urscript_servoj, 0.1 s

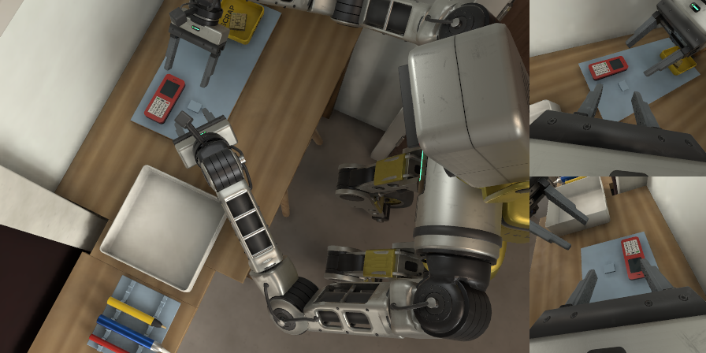R joints 43 30 -20 73 -101 84 -59, 567 -189 94, 23 70 -68, 95 -31 1, 77. L joints 45 9 -47 93 -140 67 2, 530 -77 110, 46 -59 -66, -79 -61 0, 52. Torso joints 406. Base. Camera 319 264 1168, 4 -23 -97, -99 -16 -1
servoj([0.7523, 0.5222, -0.3563, 1.2795, -1.7683, 1.4618, -1.0265]) # right
rq_move(76) # right
servoj([0.7800, 0.1573, -0.8234, 1.6178, -2.4511, 1.1665, 0.0271]) # left
rq_move(134) # left
set_torso([0.406])
set_base([0.000, 0.000, 0.0000])

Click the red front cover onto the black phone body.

servoj([0.6992, 0.5619, -0.3366, 1.4236, -1.7405, 1.4797, -0.9430]) # right
rq_move(69) # right
servoj([0.7658, 0.1843, -0.8206, 1.7044, -2.4579, 1.2114, 0.0665]) # left
rq_move(116) # left
